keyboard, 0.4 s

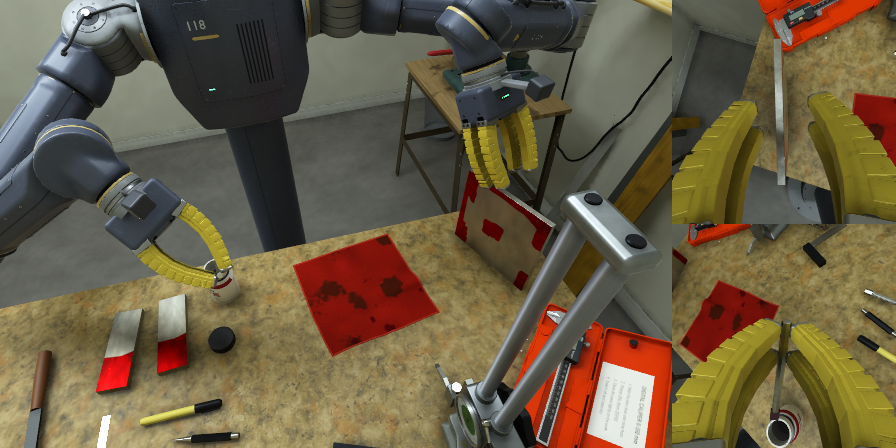R -197 447 336, 67 67 -32, -65 32 -69, 7. L 254 430 498, 30 85 -43, -82 0 -58, 46. Camera 1549, -5 72 69, 100 7 0

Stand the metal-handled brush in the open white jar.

R> a13 r22 w48 k11 q15 l9 L> x1
